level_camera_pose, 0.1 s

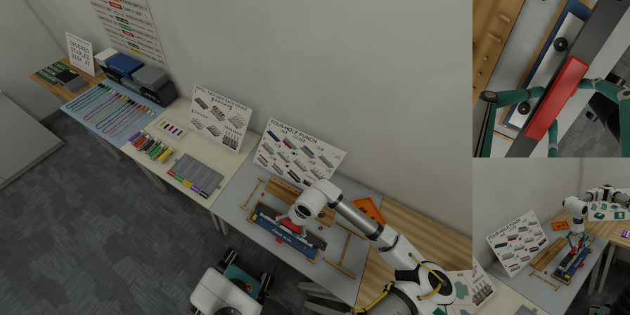R 242 911 213, 0 100 0, -55 0 -84, 61, tips 0 -17 200, 39 26 202, -39 26 201. Base. Camera 1042, 0 85 53, 100 0 0
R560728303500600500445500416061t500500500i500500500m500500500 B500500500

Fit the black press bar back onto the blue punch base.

R560728304500600500445500416046t500523492i501485499m498485499
